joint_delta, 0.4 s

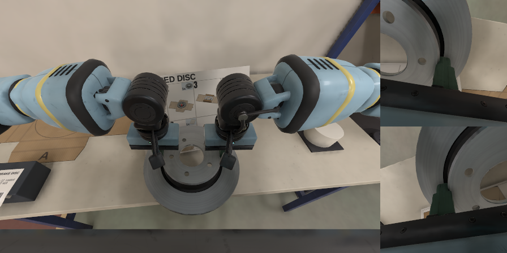R joints 119 30 -97 120 -87 87 -89, 387 -95 153, -1 -5 -100, 1 100 -5, 0. L joints 113 28 -90 120 90 -93 92, 387 87 155, -1 5 -100, -1 100 5, 0. Torso joints 432. Base. Head 0 50. Camera 179 0 537, 64 0 -77, 0 -100 0

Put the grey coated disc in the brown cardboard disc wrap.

R505494517503506485506500 L504492517501507516508501 T501 B471556530
